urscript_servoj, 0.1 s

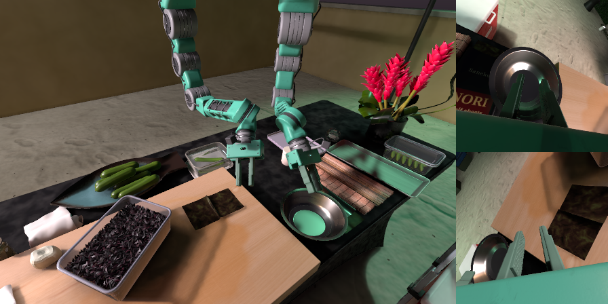R joints -45 8 17 83 129 77 35, 532 153 891, 77 15 -62, -3 -96 -27, 29. L joints 5 -30 28 108 135 70 33, 482 371 870, 66 44 -61, 69 -66 28, 28. Torso joints 271. Base. Camera 1035 215 1388, -79 -18 -59, -23 97 1
servoj([-0.7931, 0.1436, 0.2882, 1.4526, 2.2569, 1.3402, 0.6131]) # right
rq_move(185) # right
servoj([0.0908, -0.5217, 0.4866, 1.8844, 2.3562, 1.2244, 0.5758]) # left
rq_move(185) # left
set_torso([0.271])
set_base([0.000, 0.000, 0.0000])

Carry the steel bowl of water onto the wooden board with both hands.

servoj([-0.8407, 0.2861, 0.2250, 1.2829, 2.2920, 1.2189, 0.7328]) # right
servoj([0.2546, -0.5461, 0.4718, 1.8981, 2.5551, 1.1136, 0.4656]) # left
set_base([0.000, 0.000, 0.0002])
